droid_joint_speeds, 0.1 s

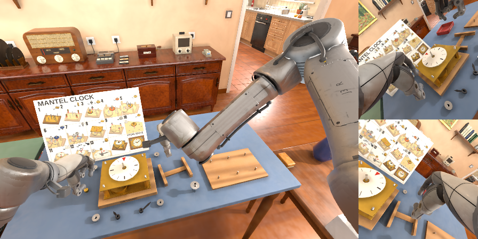R joints 98 52 -116 131 32 -67 122, 586 -102 157, 8 0 -100, 100 0 8, 14, tips 16 29 122, 18 72 123, 7 47 80, -11 43 71. L joints 96 68 -129 134 5 -42 110, 536 168 133, 7 -5 -100, -91 41 -9, 14, tips 16 -29 122, 18 -73 124, 7 -47 80, -10 -43 71. Torso joints 725. Base. Camera 138 -23 637, 76 -23 -61, -28 -96 0

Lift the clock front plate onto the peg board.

[0.00, 0.00, 0.00, 0.00, 0.00, -0.01, 0.00, 0.86, 0.000, 0.000, 0.000, 0.000, 0.000, 0.000, 0.000, 0.000, 0.000, 0.000, 0.000, 0.000, 0.13, -0.03, 0.20, -0.13, 0.82, -0.59, 0.36, 0.86, 0.000, 0.000, 0.000, 0.000, 0.000, 0.000, 0.000, 0.000, 0.000, 0.000, 0.000, 0.000, 0.000, 0.000, 0.000, 0.00]
